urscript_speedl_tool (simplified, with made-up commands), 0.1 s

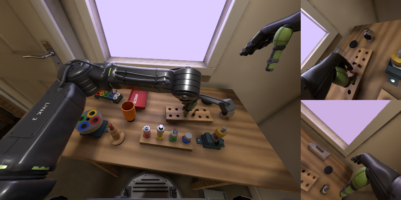R 358 147 337, 0 100 0, 0 0 100, 96, tips 15 -12 123, 21 106 124, 4 106 125, -13 107 122, -28 104 102. L 162 346 272, 0 100 -1, -61 -1 -79, 9, tips 15 -29 125, 15 -64 126, 7 -43 74, -10 -40 66, -22 -39 60. Camera 411, 0 72 70, 100 0 0

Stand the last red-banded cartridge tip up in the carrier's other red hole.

right: speedl(in_tool([0.000, 0.000, 0.000, 0.00, 0.00, 0.00]), a=5)
right: rq_move(0)
right: set_thumb([0.000, 0.000, 0.000])
right: set_index([0.000, 0.000, 0.000])
right: set_middle([0.000, 0.000, 0.000])
right: set_ring([0.000, 0.000, 0.000])
right: set_little([0.000, 0.000, 0.000])
left: speedl(in_tool([0.000, 0.000, 0.046, 0.00, 0.00, 0.00]), a=5)
left: rq_move(234)
left: set_thumb([-0.001, -0.025, 0.000])
left: set_index([0.005, 0.034, 0.000])
left: set_middle([0.000, 0.000, 0.000])
left: set_ring([0.000, 0.000, 0.000])
left: set_little([0.000, 0.000, 0.000])
